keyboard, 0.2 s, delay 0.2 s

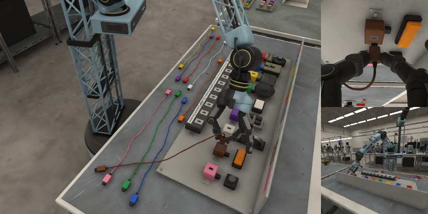R 225 668 549, -17 89 -41, 90 -3 -44, 13, tips 0 -19 175, 30 92 177, 0 17 178, -30 92 177. Base. Camera 773, 0 69 72, 100 0 0

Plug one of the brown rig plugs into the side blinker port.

> f2 x12 index 0 4 -2 ring 0 4 -1
